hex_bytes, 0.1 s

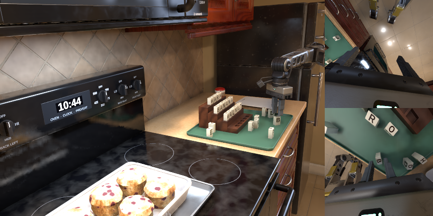R 485 406 1169, 0 100 0, -30 0 95, 29. L 547 194 785, 0 100 0, 25 0 -97, 110. Camera 470, -2 29 96, 100 6 0

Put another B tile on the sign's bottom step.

7FB804826800800800BD4800800800800800800000
